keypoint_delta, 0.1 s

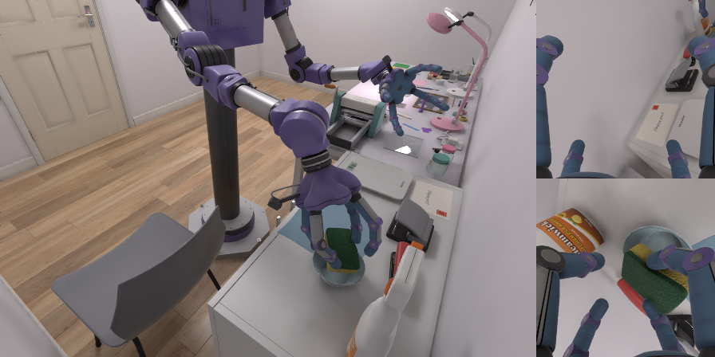R 181 475 395, 37 81 -45, 62 14 77, 80, tips 0 -50 179, 50 0 179, 0 50 179, -50 0 178. L 493 342 884, 16 7 -98, -97 -17 -17, 195, tips 0 110 179, 110 0 179, 0 -110 179, -110 0 179. Camera 1388, 2 60 80, 100 -4 0

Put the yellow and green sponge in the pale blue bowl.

R499519500491505507498498490t500500500i497503499m502496499r500500500 L500500500
